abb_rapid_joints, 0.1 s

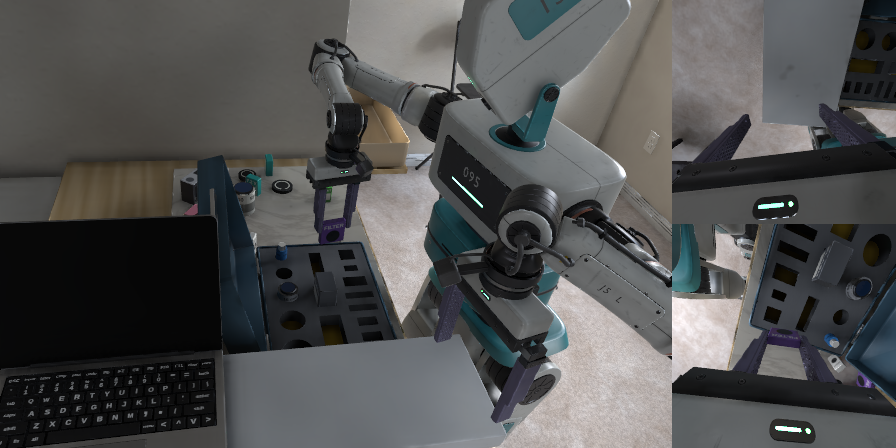R joints 104 60 -94 137 -80 90 -12, 306 -215 992, 0 -1 -100, 100 -2 0, 57. L joints 128 68 -96 114 116 -111 50, 350 320 1147, 0 0 -100, 0 -100 0, 128. Torso joints 384. Base. Camera 770 664 1749, -38 -70 -61, -91 40 10
T_ROB_R: MoveAbsJ [103.6,60.2,-94.5,137.0,-80.1,90.4,-12.3], vmax, fine, tool0;
T_ROB_R: g_MoveTo 57.0;
T_ROB_L: MoveAbsJ [128.3,67.8,-95.9,113.7,116.0,-110.8,50.0], vmax, fine, tool0;
T_ROB_L: g_MoveTo 128.0;
Set_torso [384.2];
Set_base [0.0,0.0,0.0];

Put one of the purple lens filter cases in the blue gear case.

T_ROB_R: MoveAbsJ [103.6,49.7,-93.8,135.2,-79.2,88.0,0.3], vmax, fine, tool0;
T_ROB_R: g_MoveTo 47.0;
T_ROB_L: MoveAbsJ [128.3,67.8,-95.9,113.6,116.1,-110.8,50.0], vmax, fine, tool0;
Set_base [0.0,0.1,0.0];
